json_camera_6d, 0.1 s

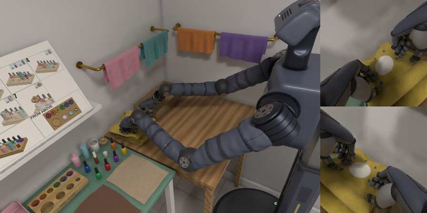R -88 63 1301, -7 86 50, -94 -22 25, 19, tips 15 31 124, 21 64 125, 4 64 125, -13 65 121, -27 67 109. L -150 132 1215, 9 70 71, 76 42 -50, 16, tips 15 -33 123, 21 -63 125, 4 -65 125, -13 -61 121, -28 -63 109. Base. Camera 858, -8 -81 -58
{"right": {"position": [-0.088, 0.063, 1.301], "rotation": [-0.320, 0.454, -0.831, -0.945, -0.217, 0.245], "gripper": 0.019, "thumb": [0.015, 0.031, 0.124], "index": [0.021, 0.064, 0.125], "middle": [0.004, 0.064, 0.125], "ring": [-0.013, 0.065, 0.121], "little": [-0.027, 0.067, 0.109]}, "left": {"position": [-0.150, 0.132, 1.215], "rotation": [0.649, -0.582, 0.491, 0.756, 0.417, -0.505], "gripper": 0.016, "thumb": [0.015, -0.033, 0.123], "index": [0.021, -0.063, 0.125], "middle": [0.004, -0.065, 0.125], "ring": [-0.013, -0.061, 0.121], "little": [-0.028, -0.063, 0.109]}, "base": [0.000, 0.000, 0.000]}

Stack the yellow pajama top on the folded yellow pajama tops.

{"right": {"position": [-0.086, 0.068, 1.303], "rotation": [-0.322, 0.454, -0.831, -0.945, -0.212, 0.250], "gripper": 0.028, "thumb": [0.015, 0.022, 0.126], "index": [0.021, 0.065, 0.125], "middle": [0.004, 0.064, 0.125], "ring": [-0.013, 0.065, 0.121], "little": [-0.027, 0.067, 0.109]}, "left": {"position": [-0.149, 0.137, 1.217], "rotation": [0.648, -0.582, 0.491, 0.756, 0.412, -0.509], "gripper": 0.007, "thumb": [0.016, -0.038, 0.123], "index": [0.021, -0.060, 0.124], "middle": [0.004, -0.063, 0.125], "ring": [-0.013, -0.059, 0.121], "little": [-0.028, -0.062, 0.109]}, "base": [0.000, 0.000, 0.000]}
